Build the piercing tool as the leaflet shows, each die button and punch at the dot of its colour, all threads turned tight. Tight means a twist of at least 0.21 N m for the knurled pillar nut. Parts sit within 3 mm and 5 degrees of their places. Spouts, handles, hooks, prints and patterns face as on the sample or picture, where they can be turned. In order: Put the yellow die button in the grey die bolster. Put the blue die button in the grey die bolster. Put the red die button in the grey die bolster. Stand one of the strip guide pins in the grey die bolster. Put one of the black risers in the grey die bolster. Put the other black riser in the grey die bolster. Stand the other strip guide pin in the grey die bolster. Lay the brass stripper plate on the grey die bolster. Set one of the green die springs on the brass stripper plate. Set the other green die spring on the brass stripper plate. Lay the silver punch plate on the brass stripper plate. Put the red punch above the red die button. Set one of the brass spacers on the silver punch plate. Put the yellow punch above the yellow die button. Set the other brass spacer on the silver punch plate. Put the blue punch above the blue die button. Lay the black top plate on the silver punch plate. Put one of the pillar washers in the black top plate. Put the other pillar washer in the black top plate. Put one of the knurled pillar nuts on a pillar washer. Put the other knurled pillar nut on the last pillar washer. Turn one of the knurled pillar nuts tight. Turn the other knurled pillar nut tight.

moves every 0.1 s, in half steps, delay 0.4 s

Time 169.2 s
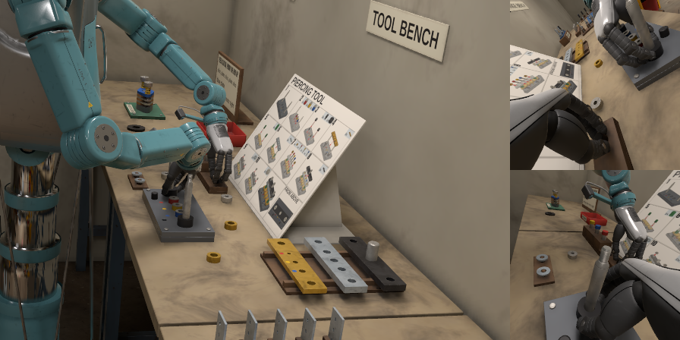C518 R473661706459588523548500588029t516523624i524567625m506567625e438611618 L499663741500600500448500585009t515466624i524444626m506441625e439582803

R499500498t500499500i500502500m500502500 L474474507i499505498
R499496498t500499500i500502500m500503500 L448482514t501490497e473478535
R500482500t500498500i500503500m500503500 L420486515
R500464500t500496500i500506500m500506500 L403484513t501489496
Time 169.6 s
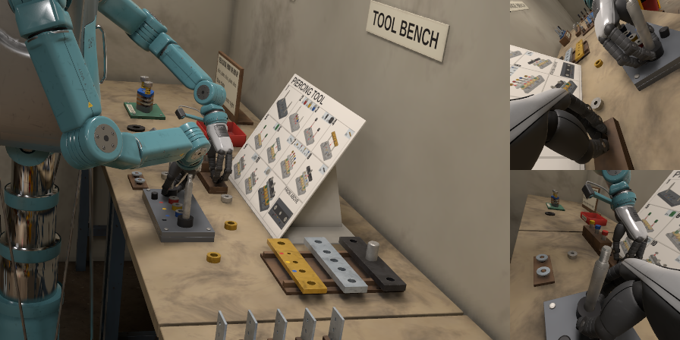C518 R473661706459588523548500588030t516522624i524567625m506567625e438611618 L499662741500600500448500585008t515465624i524444626m506441625e439582803

R500446500 L393484503t501488496i498506498m500507497
R500434500t500499500m500504500 L392484489501500502500
R500424500 L396486471
R502416499 L403488454
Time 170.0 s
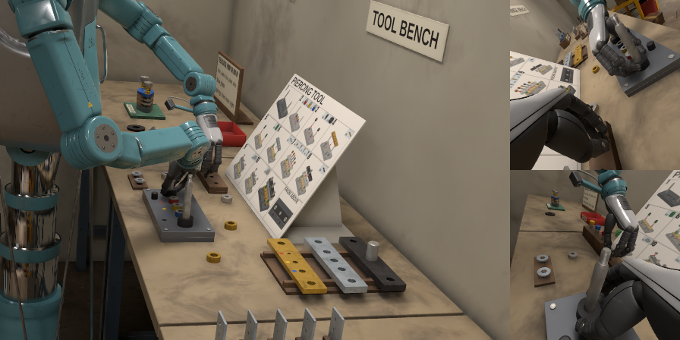C518 R473660706459588523548500588035t516520625i524570625m506570625e438611617 L489657744500600500448500585007t515465624i524445625m506442625e432578810

R502412499 L414490437
R504416495500500500500t499498500i500503500m500502500 L427492423
R522434473498506496500t499492500i500508500m500508500 L445496409
R543456445496512493500 L460498399
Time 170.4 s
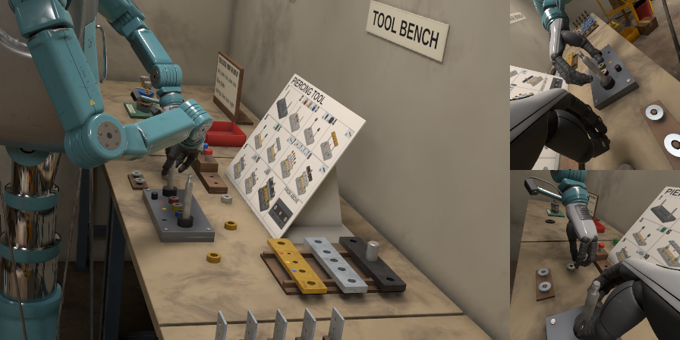C518 R473646706459588523548500588042t516518624i524575625m506575625e441609615 L466654741500600500448500585007t515465624i524444625m506442625e419576817

R558484426494518492500t500495500 L477500392
R563504419493520490500 L492502391e537570412
R565516418493522490500 L508504392
R564520421490522490500 L522504393
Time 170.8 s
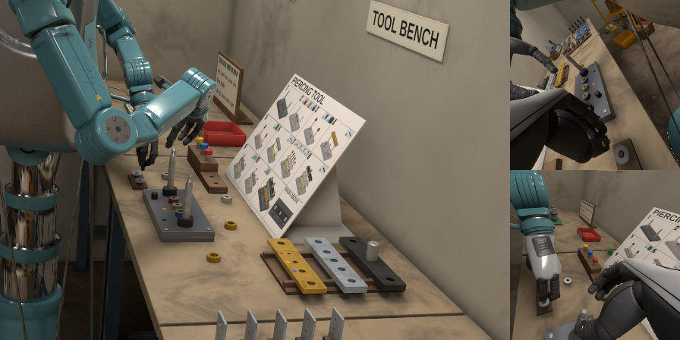C518 R475629703461589523550500587048t515516625i524578625m506578625e446605612 L451652725500600500447500585007t515465624i524444626m506442625e416587812

R564522421490522490500 L536504397
R564524421490522490500 L545504401
R564528421490524490500 L554506406
R563528422488524490500 L561506411
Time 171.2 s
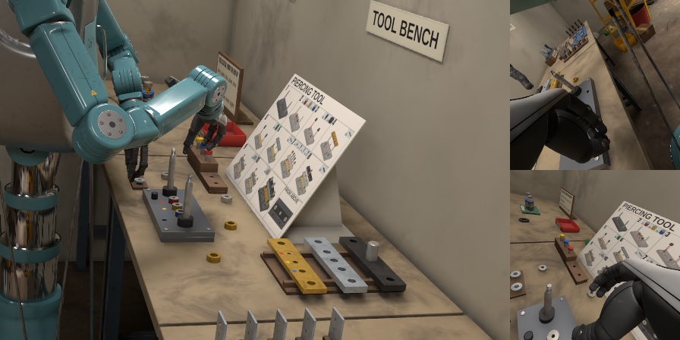C518 R489628687470593523562500579057t515511625i524583625m506583625e445601602 L449653702500600500447499585007t515465624i524444626m506442625e423602794

R563528422488522490500 L566504420
R563530423488522490500 L565504430
R563532423488522490500 L549510451
R563532423487522493500 L531514472e518492470
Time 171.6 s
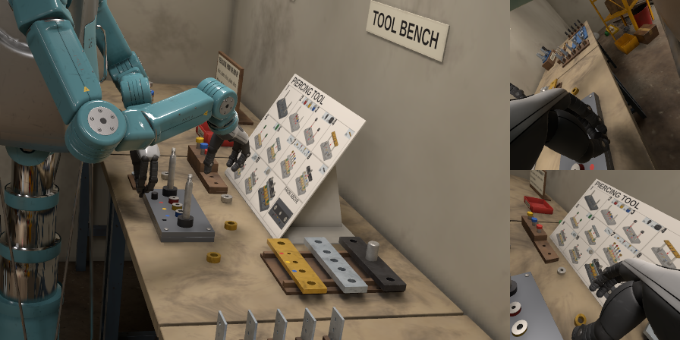C518 R503634670481596521574500567057t515511625i524583625m506583625e443599595 L459654680499600501448499585007t515465624i524444626m506442625e433608772

R563530423487522493500 L512510489
R564530425487522493500 L504504498
R563532423486524494500
R562534424486522494500
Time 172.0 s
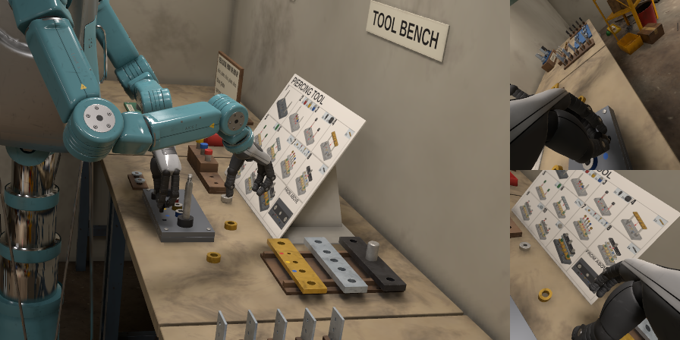C518 R518640653491598515584500554057t515511625i524583625m506583625e443597592 L472656666499600501448499585007t515465624i524444626m506442625e441607756

R560532430488518495500 L500500500
R556530434491514496500
R544522450494508497500
R530514466
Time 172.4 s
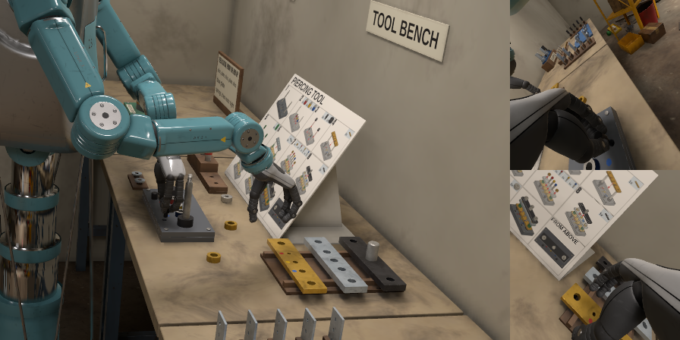C518 R532647637496600507592501539057t515511625i524583625m506583625e446596594 L473657664500600500448500585007t515465624i524444626m506442625e442606755

R515508485
hold
R500500500
hold
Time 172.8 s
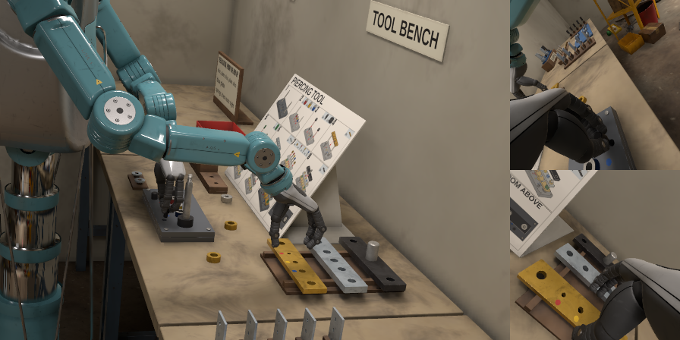C518 R544653623499600500596501529057t515511625i524583625m506583625e452594598 L474657664500600500448500585007t515465624i524444626m506442625e442606755

hold
L497502499
L497506499
L497508499
L500508500
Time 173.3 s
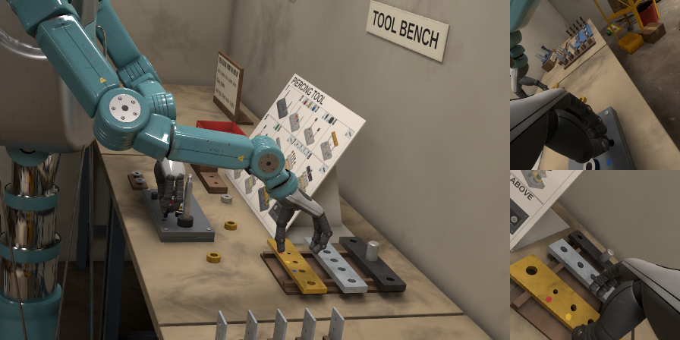C518 R546654621500600500596500529057t515511625i524583625m506583625e454593600 L473657664500600500448500585007t515465624i524444626m506442625e442606755

L500506500
L500506500
L500506500
L500508500
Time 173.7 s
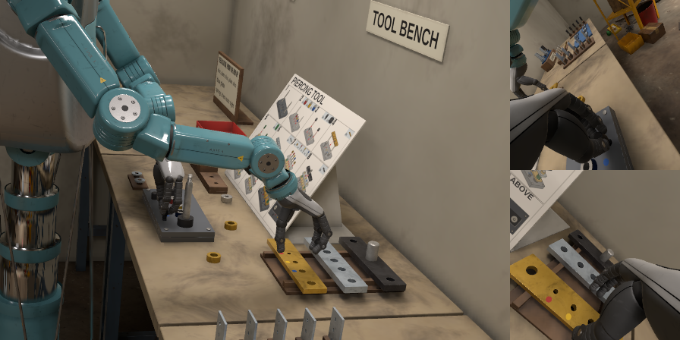C518 R546654621500600500596500529057t515511625i524583625m506583625e454593600 L473658664500600500448500585007t515465624i524444626m506442625e441606755

hold
hold
Lt500491497i499504498m500505497
Lt500497499i500501499m500502499
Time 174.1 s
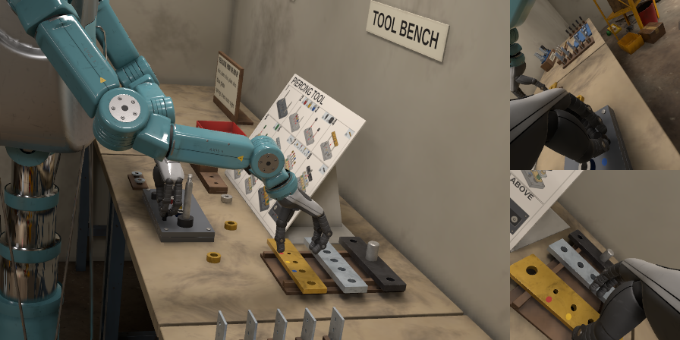C518 R546654621500600500596500529057t515511625i524583625m506583625e454593600 L473659664500600500448500585007t515465624i524445625m506442625e441607755

L501504502t500501500i500499500m500499500
Lt500501500i500498500m500498500
Lt500501500i500498500m500498500
Lt500502500i500498500m500498500
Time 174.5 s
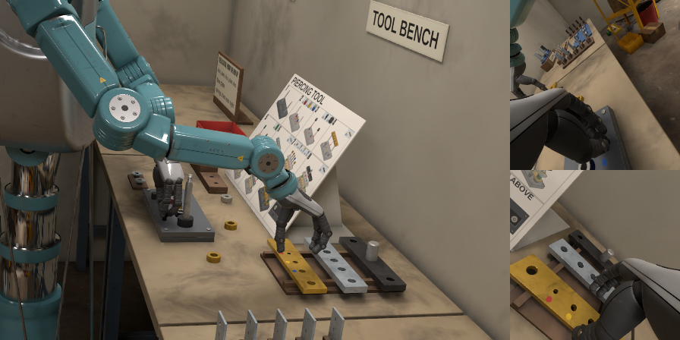C518 R546654621500600500596500529057t515511625i524583625m506583625e454593600 L473660664500600500448500585007t515466624i524445625m506442625e441607755

Lt500503500i500497500m500497500
L500500500t500502500
Lt501500500
L500498500t500499500i500497500
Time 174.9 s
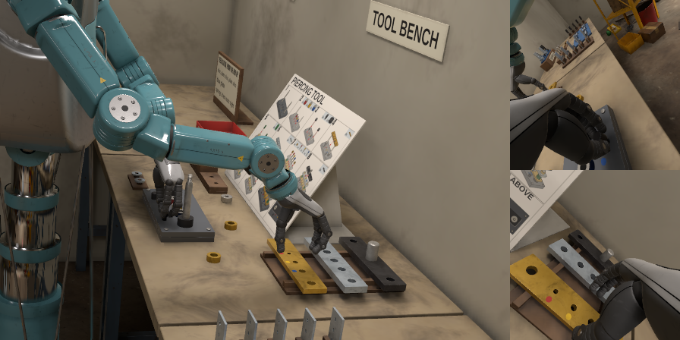C518 R546654621500600500596500529057t515511625i524583625m506583625e454593600 L473660664500600500448500585012t515468624i524442625m506440625e441607755

L500494500
L500482500
L501470502
L496474509
L491486514
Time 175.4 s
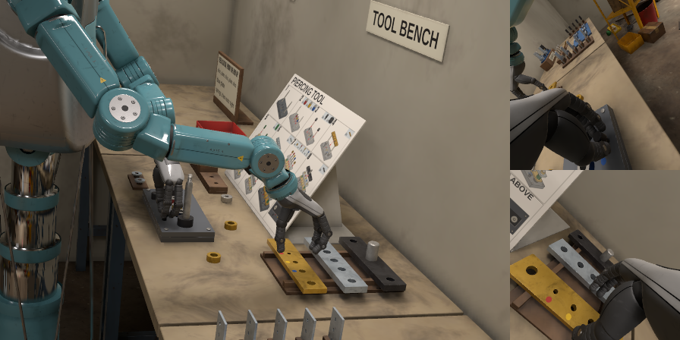C518 R546654621500600500596500529057t515511625i524583625m506583625e454593599 L473660664500600500448500585016t515469624i524439625m506437625e441607755

L492496511
hold
hold
hold
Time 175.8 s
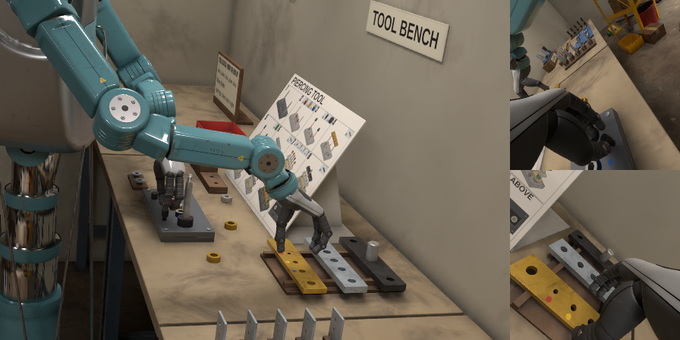C518 R546654621500600500596500529057t515511625i524583625m506583625e454593599 L473655665500600500448500585017t515469624i524437625m506437625e442606756

L497504504
L496506509
L495508507
L499510503
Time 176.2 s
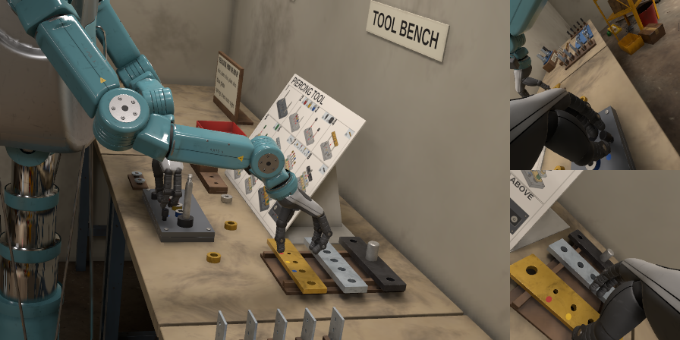C518 R546654621500600500596500529057t515511625i524583625m506583625e454593599 L472655666500600500448500585017t515469624i524437625m506437625e441606758

L500512500
L501514502
L499518503
L499520503i500498501m501500501
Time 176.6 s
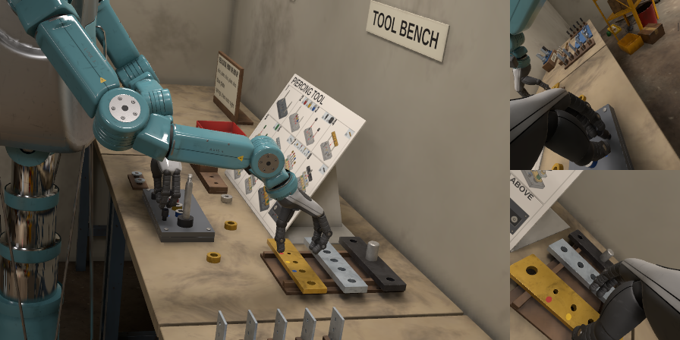C518 R546654621500600500596500529057t515511625i524583625m506583625e454593600 L471656668500600500448500585017t515469624i524437625m506437625e441607759

L498522505
L498524508
L498526508m500498501
L498526508503500501500i500497501m500497502
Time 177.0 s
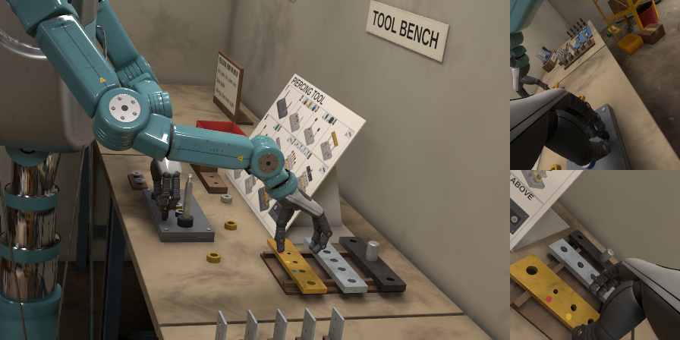C518 R546654621500600500596500529057t515511625i524583625m506583625e454593600 L471657667500600499448501585016t515469624i524439625m506438624e440607758

hold
Lm500496502
Lm500495502
Li501496502m500495503
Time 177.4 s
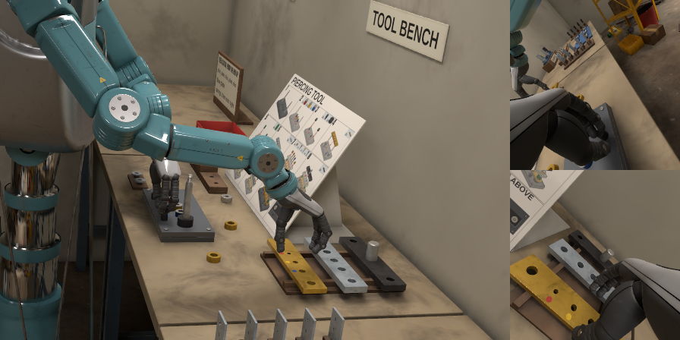C518 R545654621500600500596500529057t515511625i524583625m506583625e454593600 L471659667501600498448502585015t515469624i523439625m507439624e439608759

R502504499 Li501495502m500494503
R503514505500502500500 L498526510
R503526510
R502536512 Lm501493503
R502538512 Li502495502
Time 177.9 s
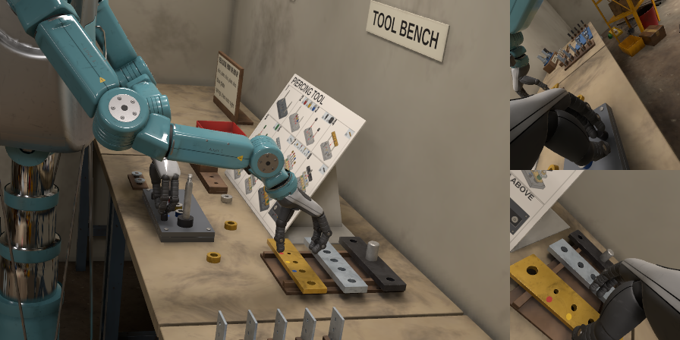C518 R545654621500600500596500529057t515511625i524583625m506583625e454593600 L471659667501600498448503585015t515469624i523439625m506439624e439608759

R502532508 Li502494502
R502526504 Lm500493503
Li501494501m500493503
R502506499
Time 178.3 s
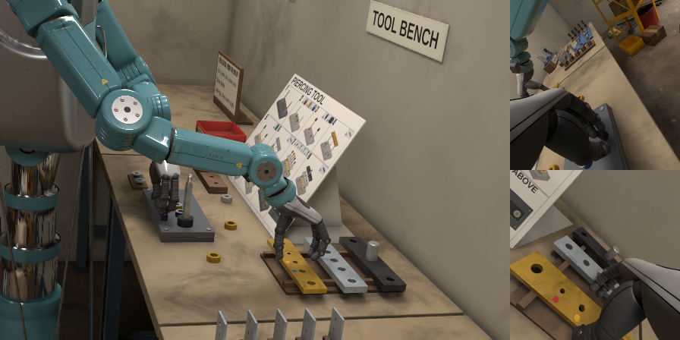C518 R546660623500600500596500528057t515511625i524583625m506583625e454594602 L471659667501600497448503585015t515469624i523438625m506439625e439608759

R501502497500502500500 Lm500492503
Rt500506500i500495500m500495500
Li502494501
Rt500506500i500495500m500495500
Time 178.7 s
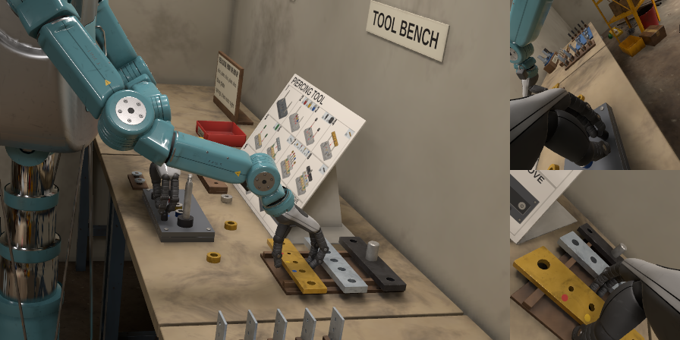C518 R546664624500600500596500528057t515511625i524583625m506583625e455595606 L471659667501600497448503585016t515469624i524438625m506438625e439608759

Rt500504500i500495500m500495500
Rt500500499i500499500m500499500 Li500498501
Rt501510498i499495499m500496499 Li499503500m501491505
Rt501522496i499490499m500491498 Li499505499
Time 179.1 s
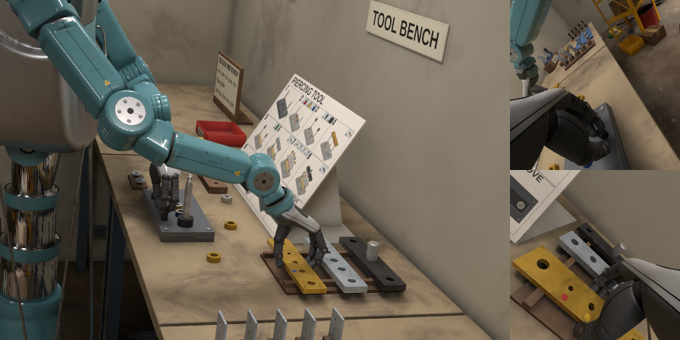C518 R546664624500600500596500528049t515515625i524579625m506579625e455595606 L471659667501600498448503585017t515469624i524437625m506437625e439608759

Rt502529493i499486497m500487496 Li499504499m501491506
hold
Rt502528493i498484497m499485496 Lm501490506
hold
